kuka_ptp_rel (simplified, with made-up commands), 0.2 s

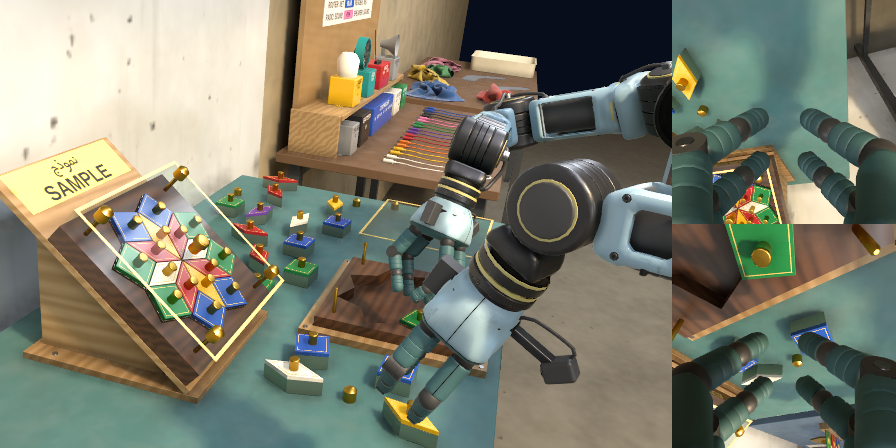R joints 63 42 -76 120 -122 73 117, 442 -45 109, 29 32 -90, -76 66 -1, 20, tips 19 -18 131, 19 18 131, -19 17 130, -19 -16 130. L joints 109 81 -112 121 -93 62 100, 474 290 175, 37 -21 -91, 50 87 0, 21, tips 19 19 131, 19 -19 131, -19 -19 131, -19 19 131. Torso joints 715. Base. Camera 557 814 522, 1 -93 -36, -99 -5 10

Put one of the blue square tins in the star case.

R: PTP_REL {A1 1.65, A2 -8.59, A3 -1.59, A4 -8.23, A5 0.67, A6 -0.72, A7 -2.15}
R: GRIP(21.2)
R: SET_index({index_x 0.0, index_y 1.4, index_z 0.0})
L: PTP_REL {A1 0.00, A2 0.10, A3 -0.02, A4 0.22, A5 -0.16, A6 -0.01, A7 0.15}
L: GRIP(21.3)
